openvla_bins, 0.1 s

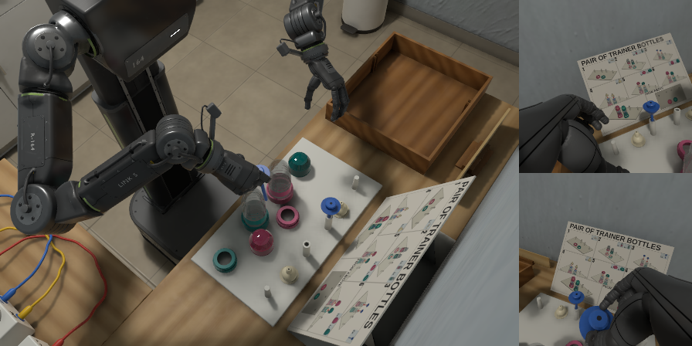R 0 2 939, 40 11 91, 74 54 -40, 20, tips 12 14 104, 13 56 105, 5 37 53, -8 36 47, -18 35 43. L 144 -146 1080, -13 84 52, -78 -41 47, 60, tips 13 -3 105, 18 -76 106, 3 -76 105, -10 -76 102, -23 -77 91. Base. Camera 1074, -6 -52 -85

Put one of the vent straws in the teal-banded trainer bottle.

124 126 130 128 128 127 14 128 128 128 128 128 128 128 128 128 127 129 127 128 128 128 128 128 128 128 128 128 193 128 128 128 128 128 128 128 128 128 128 128 128 128 128 128 128 128 128
